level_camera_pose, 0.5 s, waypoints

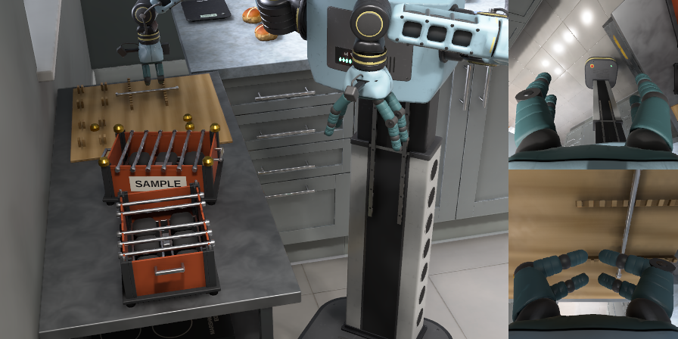R -319 894 1974, 0 100 -1, -18 1 98, 12, tips 19 -14 109, 19 14 109, -19 14 109, -19 -14 109. L 181 664 1225, 0 100 0, -87 0 49, 112, tips 19 66 131, 19 -66 131, -19 -66 131, -19 66 131. Base. Camera 960, -2 51 86, 100 4 0
R420724744500600499482501598012t500500500i500500500m500500500r500500500 L545666556500600500413500549112t500500500i500500500m500500500r500500500 B500500500

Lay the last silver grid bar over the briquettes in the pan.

R418729757499600500482499598011r500501499
